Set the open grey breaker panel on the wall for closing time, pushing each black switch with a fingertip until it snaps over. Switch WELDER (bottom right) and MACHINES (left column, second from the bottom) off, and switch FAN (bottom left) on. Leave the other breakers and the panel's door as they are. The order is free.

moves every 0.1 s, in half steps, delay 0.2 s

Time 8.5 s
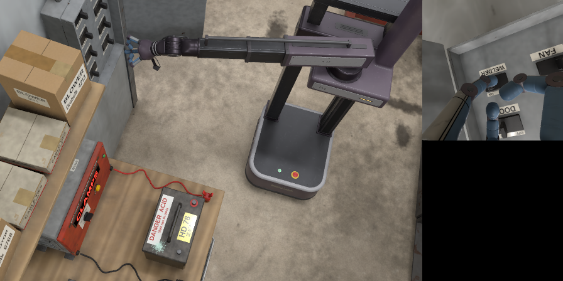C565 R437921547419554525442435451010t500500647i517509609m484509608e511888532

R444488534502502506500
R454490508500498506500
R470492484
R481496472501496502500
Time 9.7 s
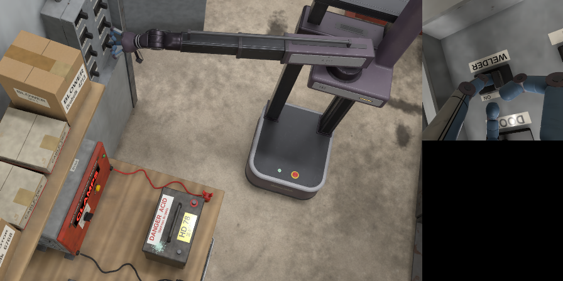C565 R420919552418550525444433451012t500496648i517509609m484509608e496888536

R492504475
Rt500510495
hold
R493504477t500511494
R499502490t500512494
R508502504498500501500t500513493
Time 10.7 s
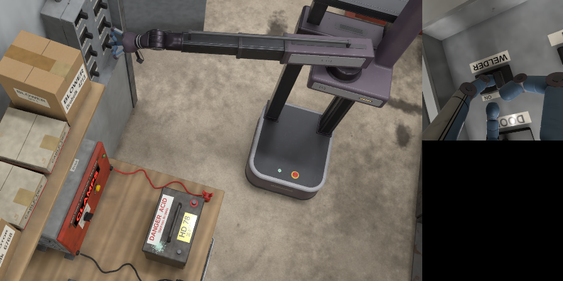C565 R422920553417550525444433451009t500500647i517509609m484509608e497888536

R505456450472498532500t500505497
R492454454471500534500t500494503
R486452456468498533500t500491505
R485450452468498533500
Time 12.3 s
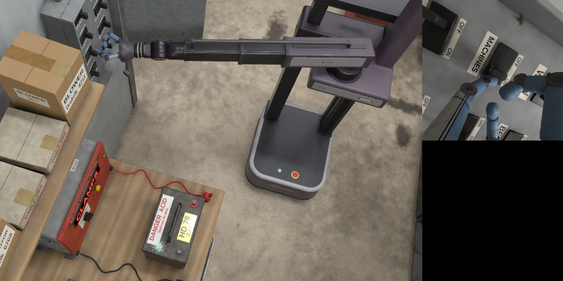C565 R412891523400505498495400500010t500501646i517509609m484509608e499888526

R485500450501494502500t500499501
R483500447
R487500452500494500500
R489498459
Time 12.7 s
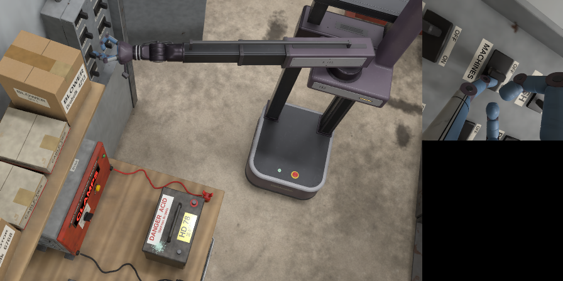C565 R411891520400505497495400500010t500501646i517509609m484509608e498888523

hold
R492498469
hold
hold
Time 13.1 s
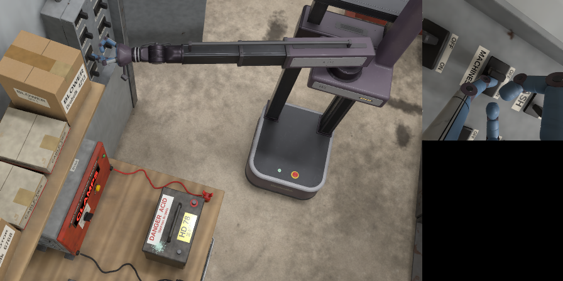C565 R411891518400505496495400500010t500500646i517509609m484509608e497888521

Rt500498501
R493500471
R500498485501498502500
R510500499501500502500
R530504495497500499500
R546510488492500496500t500498501
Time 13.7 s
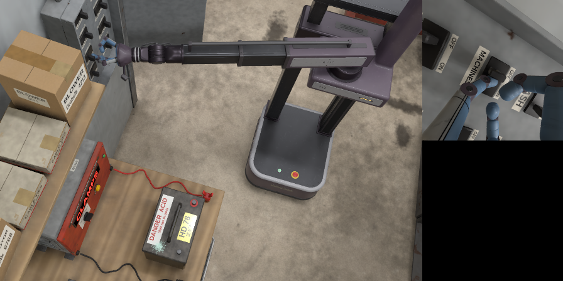C565 R411891518400505496495400500010t500500646i517509609m484509608e497888521

R540522481480504489500
R523534480470506484500
R503544484462510480500t500501500
R496546487460512479500
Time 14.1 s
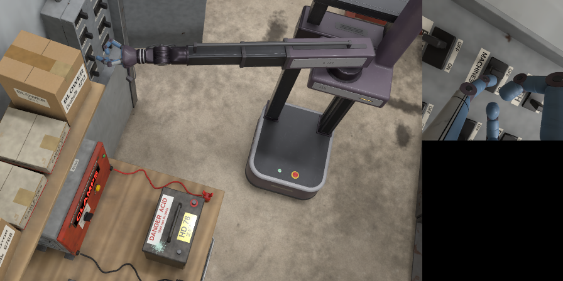C565 R417893515400507496492400505010t500499647i517509609m484509608e503888520

R493546485459514477500
R492546481461516476500t500501499
R491546478462518478500
R492546475462518478500
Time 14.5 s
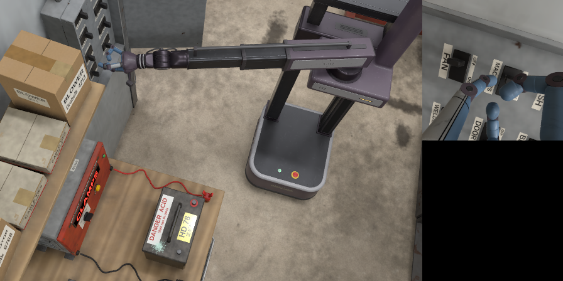C565 R417901513402520500481406529010t500500647i517509609m484509608e502889516

R492546475462520478500
R491546478464520478500
R482546483466522477500
R474546491472522477500
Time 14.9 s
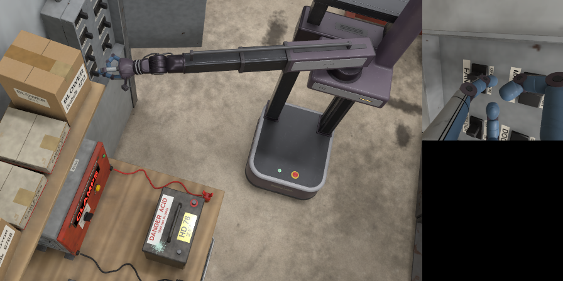C565 R415909510406533504474419552010t500500646i517509609m484509608e498889510

R466540506481520481500
R466530519491514486500
R480516529498508492500
R496506535501506496500
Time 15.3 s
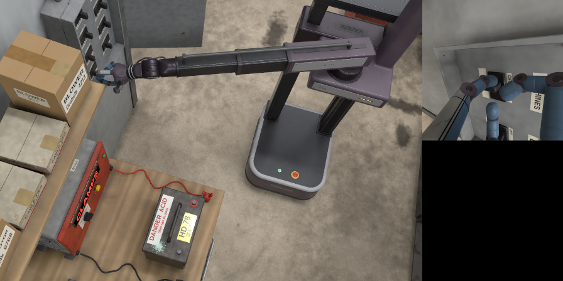C565 R412917508412547509471433568010t500500646i517509609m484509608e490888506

R507502536
R511500536502504499500
R514502544500504500500
R514502552500506500500t500504498
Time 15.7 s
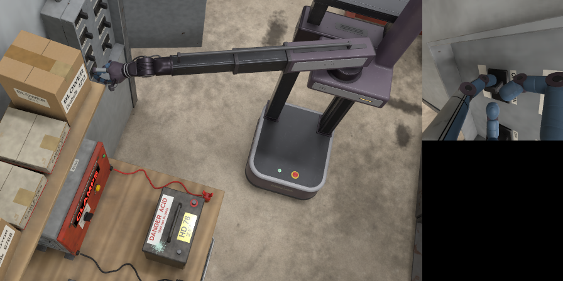C565 R409919512414550512472435570011t500498648i517509609m484509608e487888508

R513502548
R511502541t500505498
R507502529
R506502525t500506497
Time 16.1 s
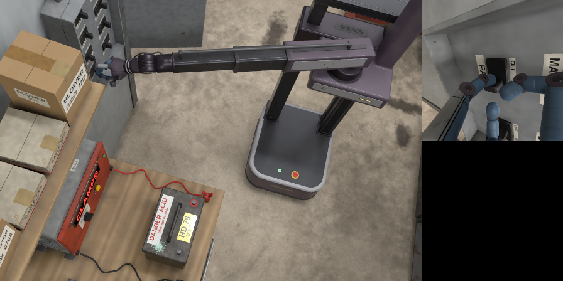C565 R411919517414550514474435571011t500497648i517509609m484509608e488888512

R505502524501504497500t500507496
Rt500508496
Rt500509495
Rt500510495
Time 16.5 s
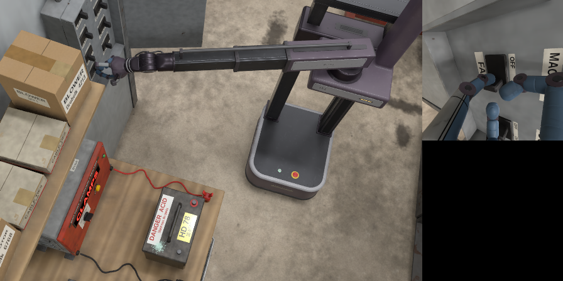C565 R411919518414549514474435571012t500496649i517509609m484509608e489888513

R505502522
R502502506503500497500t500511494
R503502491503498497500t500512494
R519502480501496497500
R542502474501496497500t500510494
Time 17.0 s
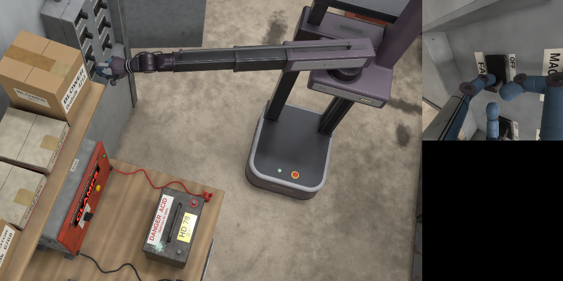C565 R411919518414550514474435571011t500497648i517509609m484509608e488888512

R575506471502492493500t500508495
R598514465505486488500
R612524461505480484500t500497502
R617532459507476481500t500493504
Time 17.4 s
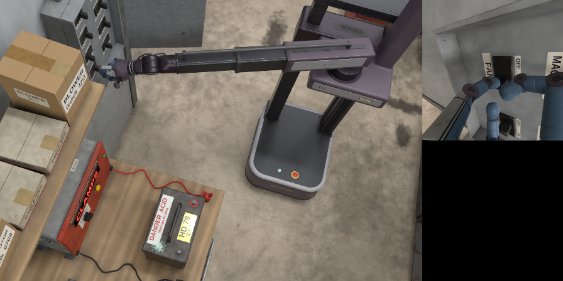C565 R416920515415551513471435570014t500507643i517509609m484509608e493888510

R620536463506474479500t500492504
R623536466506472477500
R622538468506472477500
R616536470504472478500t500499501
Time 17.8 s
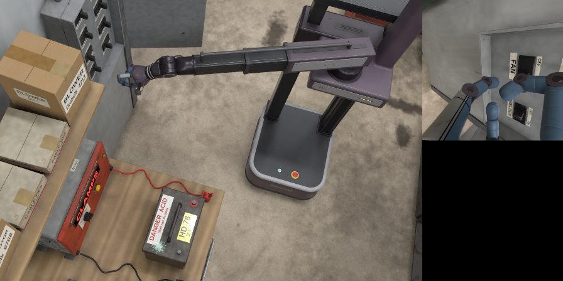C565 R437925508420560504455436563011t500503645i517509609m484509608e511888509

R596528479502476480500
R569522485502480485500
R537512493
hold
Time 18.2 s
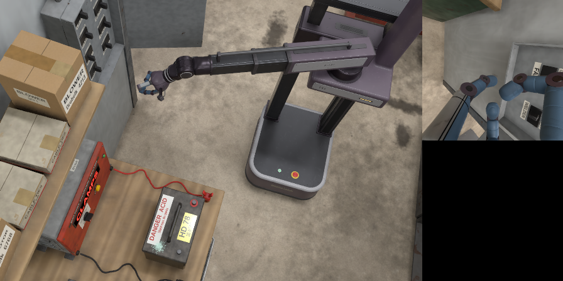C565 R458931503428569493438441552009t500500647i517509609m484509608e526888510

hold
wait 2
Rt500496502i501501504m499501504
R500500500t500476507i508505521m491505521
Rt500447507i529517537m471517537
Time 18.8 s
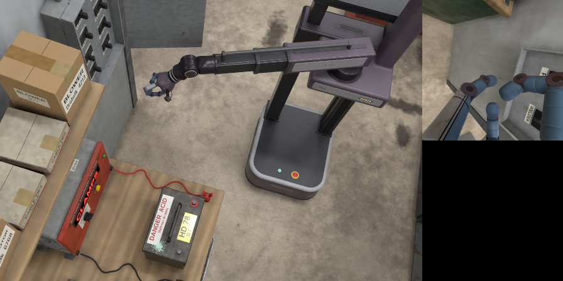C565 R463933502431572490433443548009t500500647i517509609m484509608e530888511

Rt500436502i543525534m456525534
Rt500444495i546527518m454526518
Rt500464491
Ri515509498m485509498
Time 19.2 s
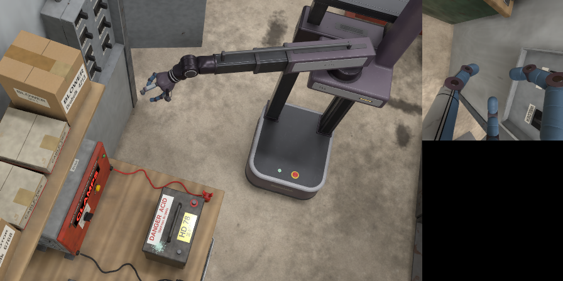C565 R462933502431572490433443548076t500454655i540523644m460523643e529888511

hold
hold
Rt500499500
hold
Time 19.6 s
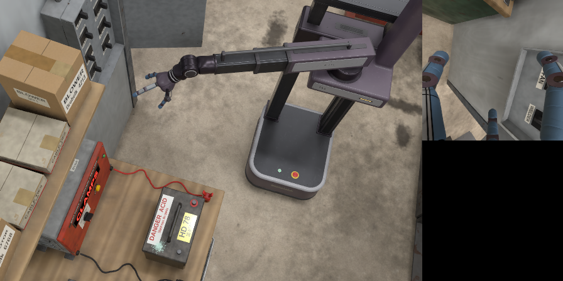C565 R462933502431572490433443548142t500419647i570541647m430541646e529888511

hold
hold
hold
hold
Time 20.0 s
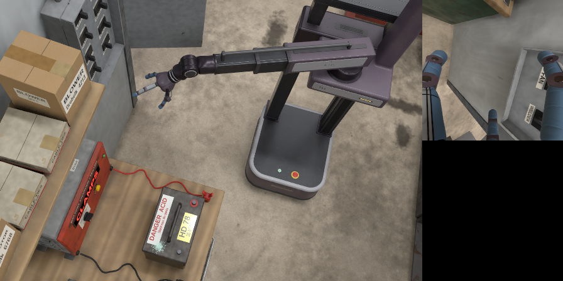C565 R462933502431572490433443548142t500418647i571541647m429541646e529888511

hold
hold
hold
hold
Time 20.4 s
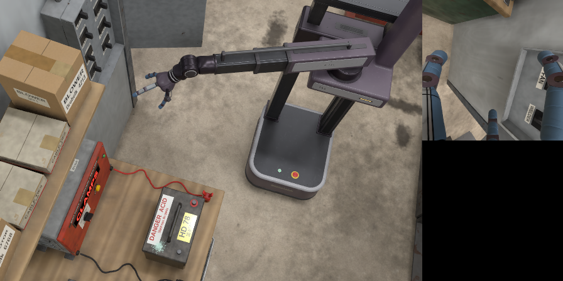C565 R462933502431572490433443548142t500418647i571541647m429541646e529888511

done
